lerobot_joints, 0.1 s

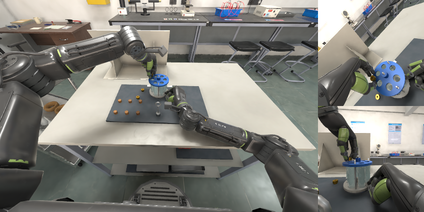R joints 49 34 -71 115 -20 -61 115, 547 -18 876, 62 54 -57, 78 -32 54, 0, tips 21 44 81, 17 51 125, 6 43 74, -10 41 66, -22 39 60. L joints 99 28 -88 88 68 -67 49, 595 64 963, 8 -2 -100, -96 27 -8, 20, tips 15 -29 124, 24 -64 125, 6 -64 125, -10 -41 63, -22 -39 56. Torso joints 308. Base. Head 2 48. Camera 95 6 1275, 67 3 -74, 4 -100 0
{"right_j1.pos": 48.9, "right_j2.pos": 33.5, "right_j3.pos": -71.3, "right_j4.pos": 115.2, "right_j5.pos": -19.6, "right_j6.pos": -61.3, "right_j7.pos": 115.2, "right_grip.pos": 0, "right_thumb_x.pos": 21.3, "right_thumb_y.pos": 44.3, "right_thumb_z.pos": 80.6, "right_index_x.pos": 16.7, "right_index_y.pos": 50.7, "right_index_z.pos": 125.3, "right_middle_x.pos": 6.1, "right_middle_y.pos": 43.3, "right_middle_z.pos": 74.0, "right_ring_x.pos": -9.9, "right_ring_y.pos": 40.6, "right_ring_z.pos": 65.8, "right_little_x.pos": -22.3, "right_little_y.pos": 38.6, "right_little_z.pos": 60.0, "left_j1.pos": 99.4, "left_j2.pos": 28.2, "left_j3.pos": -88.5, "left_j4.pos": 87.8, "left_j5.pos": 67.7, "left_j6.pos": -67.1, "left_j7.pos": 49.0, "left_grip.pos": 21, "left_thumb_x.pos": 15.1, "left_thumb_y.pos": -29.2, "left_thumb_z.pos": 124.3, "left_index_x.pos": 23.8, "left_index_y.pos": -64.4, "left_index_z.pos": 125.0, "left_middle_x.pos": 6.3, "left_middle_y.pos": -64.4, "left_middle_z.pos": 125.1, "left_ring_x.pos": -9.9, "left_ring_y.pos": -40.7, "left_ring_z.pos": 63.0, "left_little_x.pos": -21.9, "left_little_y.pos": -39.3, "left_little_z.pos": 56.5, "t1.pos": 307.6, "forward.pos": 0.0, "left.pos": 0.0, "turn_left.pos": 0.0, "pan.pos": 2.3, "tilt.pos": 48.0}

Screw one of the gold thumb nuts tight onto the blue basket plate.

{"right_j1.pos": 48.8, "right_j2.pos": 33.4, "right_j3.pos": -71.5, "right_j4.pos": 114.5, "right_j5.pos": -19.3, "right_j6.pos": -61.0, "right_j7.pos": 115.3, "right_grip.pos": 0, "right_thumb_x.pos": 21.2, "right_thumb_y.pos": 44.6, "right_thumb_z.pos": 80.5, "right_index_x.pos": 16.0, "right_index_y.pos": 51.7, "right_index_z.pos": 124.3, "right_middle_x.pos": 6.1, "right_middle_y.pos": 43.3, "right_middle_z.pos": 73.9, "right_ring_x.pos": -10.0, "right_ring_y.pos": 39.8, "right_ring_z.pos": 66.3, "right_little_x.pos": -22.2, "right_little_y.pos": 38.7, "right_little_z.pos": 60.6, "left_j1.pos": 101.7, "left_j2.pos": 20.5, "left_j3.pos": -91.6, "left_j4.pos": 85.1, "left_j5.pos": 60.8, "left_j6.pos": -82.2, "left_j7.pos": 75.5, "left_grip.pos": 21, "left_thumb_x.pos": 15.0, "left_thumb_y.pos": -29.3, "left_thumb_z.pos": 124.2, "left_index_x.pos": 23.8, "left_index_y.pos": -63.8, "left_index_z.pos": 125.0, "left_middle_x.pos": 6.3, "left_middle_y.pos": -64.5, "left_middle_z.pos": 125.0, "left_ring_x.pos": -9.9, "left_ring_y.pos": -40.3, "left_ring_z.pos": 64.9, "left_little_x.pos": -20.9, "left_little_y.pos": -39.1, "left_little_z.pos": 57.9, "t1.pos": 307.2, "forward.pos": 0.2, "left.pos": -0.1, "turn_left.pos": 0.0, "pan.pos": 2.3, "tilt.pos": 48.0}
